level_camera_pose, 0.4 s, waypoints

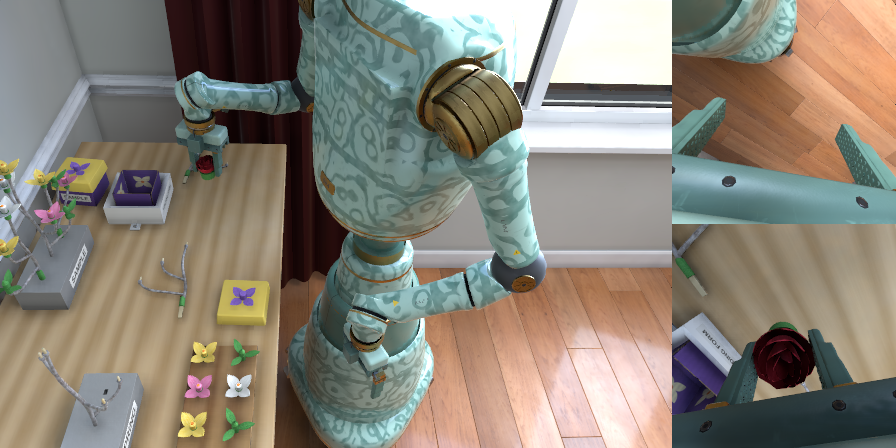R -280 848 1053, 0 100 -1, 96 0 -27, 48. L 103 1061 631, 1 100 1, 46 0 -89, 110. Base. Camera 1752, 3 70 72, 100 -4 0
R430712513500600499596500473048 L526765408501600501546500411110 B500500500

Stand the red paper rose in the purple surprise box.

R406707512501600500586499450048 L526765408500600500546500411110
